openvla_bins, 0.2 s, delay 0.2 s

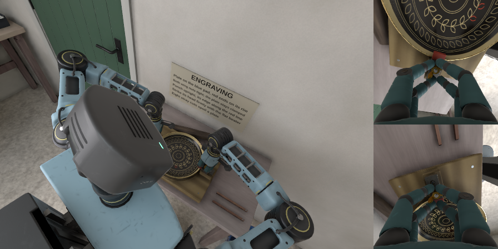R 88 184 835, -13 60 79, -71 50 -50, 1, tips 18 -10 131, 19 7 130, -19 9 131, -19 -7 130. L -153 52 896, -14 61 78, -27 73 -62, 1, tips 21 7 130, 19 -10 131, -19 -5 130, -19 10 131. Base. Camera 855, 13 -60 -79

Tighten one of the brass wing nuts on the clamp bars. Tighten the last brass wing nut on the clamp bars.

130 120 117 131 114 110 45 128 128 128 128 129 128 128 128 128 128 127 128 129 120 118 131 115 111 30 126 129 128 128 128 128 128 127 129 128 128 128 128 128 128
